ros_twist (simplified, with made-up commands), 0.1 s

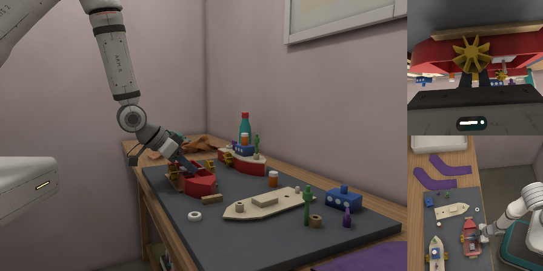R 505 282 68, 63 33 -70, -46 89 0, 11. Camera 612 -436 290, -10 98 -17, 100 9 -2

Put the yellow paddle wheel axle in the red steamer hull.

twist: {linear: {x: 0.000, y: 0.000, z: -0.017}, angular: {x: 0.00, y: 0.00, z: 0.00}}
gripper: {position: 0.000}
